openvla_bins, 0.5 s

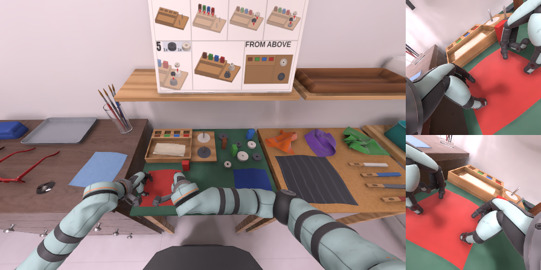R -118 210 551, -38 62 69, 1 -74 67, 28, tips 12 12 105, 13 68 105, 5 37 62. L -220 210 552, 23 65 72, 0 74 -67, 29, tips 13 -11 104, 13 -68 105, 5 -36 63. Base. Head 0 37. Camera 568, 0 -67 -75

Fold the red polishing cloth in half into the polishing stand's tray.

127 131 132 128 128 128 92 129 127 128 128 128 128 128 128 128 129 131 131 128 128 128 91 128 128 128 127 129 128 128 128 128 128 128 128 128 128
